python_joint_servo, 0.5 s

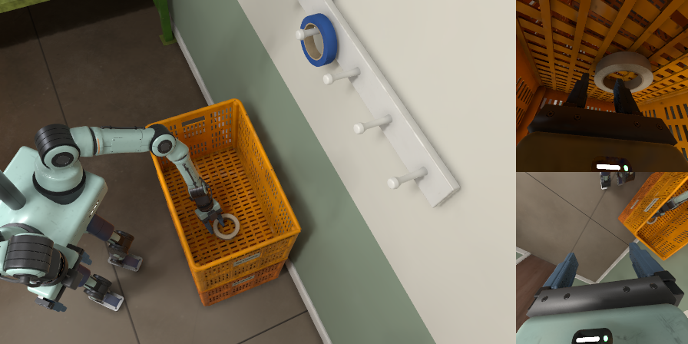R joints -55 2 -26 72 -21 110 21, 286 -174 1257, 0 0 -100, 0 100 0, 94. L joints 47 92 16 62 -119 -7 31, 402 296 436, 43 -26 -86, 53 85 0, 46. Torso joints 321. Camera 664 -239 2237, -9 42 -90, 94 35 6
right.servo_j([-0.955, 0.029, -0.447, 1.255, -0.364, 1.918, 0.375])
right.gripper.move(0.094)
left.servo_j([0.821, 1.613, 0.274, 1.083, -2.077, -0.129, 0.543])
left.gripper.move(0.046)
torso.move(0.321)

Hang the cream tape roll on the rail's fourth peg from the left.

left.servo_j([0.786, 1.657, 0.232, 1.011, -2.069, -0.164, 0.577])
